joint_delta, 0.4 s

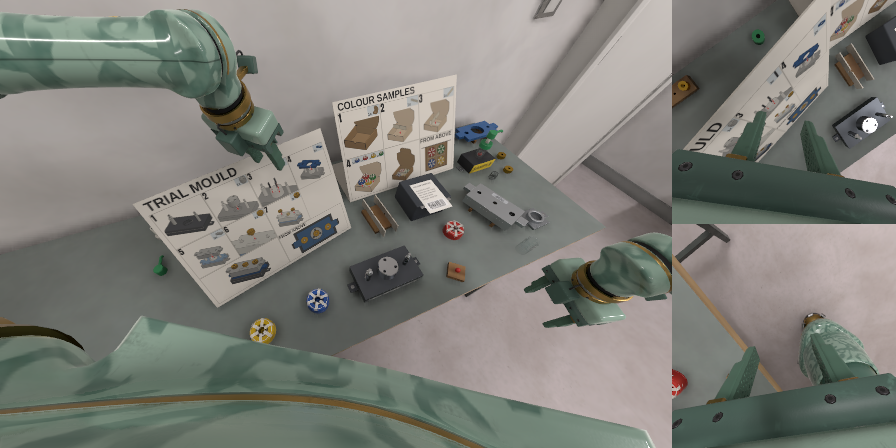R joints 92 78 -120 116 -126 72 -84, 339 -395 93, -1 0 -100, -96 -28 1, 63. L joints 113 55 -105 122 110 -87 79, 452 216 298, 29 -8 -95, -25 -97 1, 43. Torso joints 386. Base. Camera 119 14 611, 55 11 -83, 19 -98 0

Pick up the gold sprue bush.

L481600520396528484302500 B500500500
